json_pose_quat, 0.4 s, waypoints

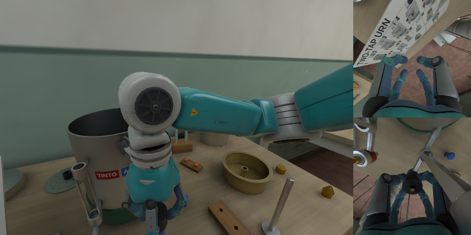R 317 -99 143, 0 0 -100, -46 -89 0, 33, tips 0 -23 123, 23 0 123, 0 24 123, -23 0 122. L 354 354 332, 0 -1 -100, -10 -100 1, 30, tips 0 22 123, 22 0 123, 0 -22 123, -22 0 123. Base. Camera 156 -47 395, 80 -48 -35, -51 -86 0
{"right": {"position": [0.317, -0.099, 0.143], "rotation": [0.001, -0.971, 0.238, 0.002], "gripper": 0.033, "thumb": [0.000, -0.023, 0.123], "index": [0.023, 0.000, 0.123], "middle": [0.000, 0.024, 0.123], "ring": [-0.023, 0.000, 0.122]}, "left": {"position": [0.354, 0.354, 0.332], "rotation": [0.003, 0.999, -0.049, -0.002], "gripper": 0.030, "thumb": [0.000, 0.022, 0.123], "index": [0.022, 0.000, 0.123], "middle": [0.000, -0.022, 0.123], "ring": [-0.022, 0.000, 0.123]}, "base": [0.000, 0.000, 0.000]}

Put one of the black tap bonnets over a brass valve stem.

{"right": {"position": [0.318, -0.099, 0.142], "rotation": [0.001, -0.972, 0.235, 0.003], "gripper": 0.039, "thumb": [0.000, -0.026, 0.123], "index": [0.027, 0.000, 0.123], "middle": [0.000, 0.027, 0.123], "ring": [-0.027, 0.000, 0.123]}, "left": {"position": [0.354, 0.353, 0.332]}}
